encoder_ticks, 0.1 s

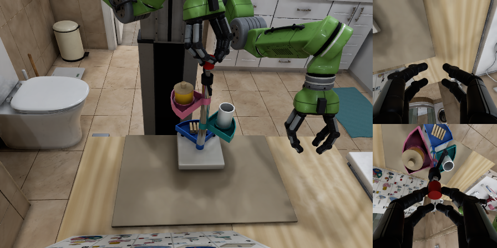R joints -41 -19 85 71 53 -143 -19, 438 95 1199, 37 24 -89, -43 90 7, 21, tips 18 -19 146, 18 19 147, -18 9 143, -18 -9 143. L joints 16 -2 53 67 42 -121 -78, 582 341 1047, 33 9 -94, 21 96 16, 29, tips 18 23 147, 18 -22 146, -18 -22 147, -18 23 147. Torso joints 834. Base. Camera 985 -21 1497, -72 9 -68, 6 100 7
1578,1831,3016,2856,2646,418,1830,21,18,-19,146,18,19,147,-18,9,143,-18,-9,143,2230,2024,2656,2805,2523,669,1158,29,18,23,147,18,-22,146,-18,-22,147,-18,23,147,834,0,0,2048

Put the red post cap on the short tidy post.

1571,1820,3004,2877,2630,428,1824,6,18,-10,143,18,8,143,-18,9,143,-18,-9,144,2230,2025,2655,2804,2522,671,1158,29,18,23,147,18,-22,146,-18,-22,147,-18,23,147,834,0,0,2048
